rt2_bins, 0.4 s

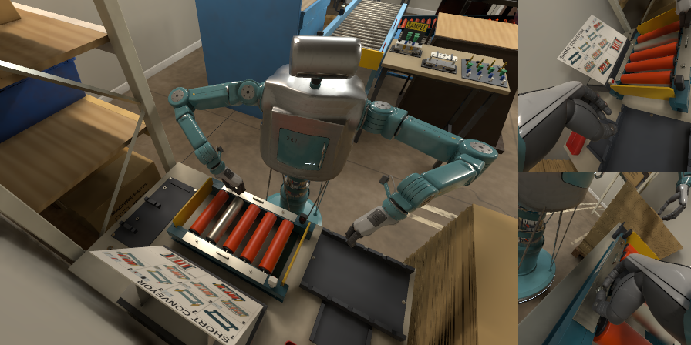R 324 -230 74, 1 1 -100, 18 98 1, 3, tips 19 33 107, 18 58 109, 7 44 72. L 479 240 247, 0 -1 -100, -71 70 -1, 20, tips 15 -29 125, 21 -64 125, 4 -64 125. Base. Camera 897 58 941, -62 -20 -76, -31 95 1

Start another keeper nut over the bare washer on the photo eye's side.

0 128 128 128 128 128 128 241 120 128 128 135 128 128 128 128 128 128 128 128 128 128 128 202 128 128 128 128 128 128 128 128 128 128 128 128
